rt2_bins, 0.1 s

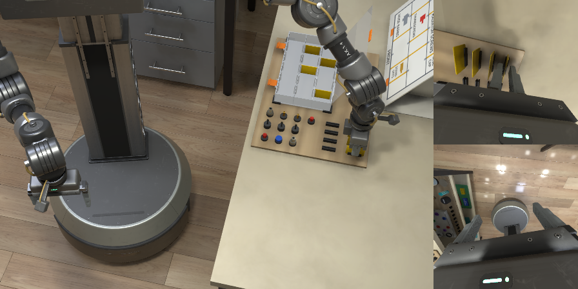R 519 -52 157, 0 0 -100, 0 -100 0, 110. L 336 747 41, 1 5 -100, 95 -30 0, 15. Base. Camera 1341 258 1554, -57 5 -82, 8 100 1

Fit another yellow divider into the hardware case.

0 128 128 128 128 128 128 0 128 128 128 128 128 128 255 128 128 128
